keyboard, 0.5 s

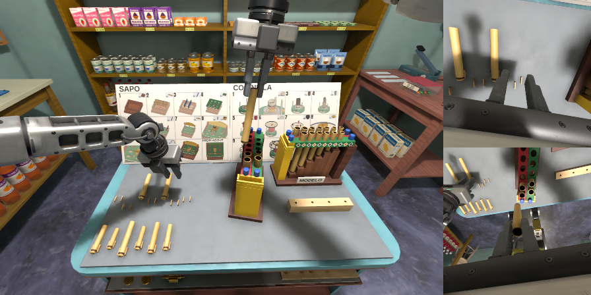R 67 158 386, -10 98 -18, 99 11 3, 16. L -156 450 420, 15 97 19, 98 -13 -15, 29. Base. Head 0 39. Camera 552, 0 63 78, 100 0 0

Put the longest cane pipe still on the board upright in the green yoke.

R> d9 f59 w24 i10 q8 l4 x5 L> a35 f34 w30 k11 q8 j7
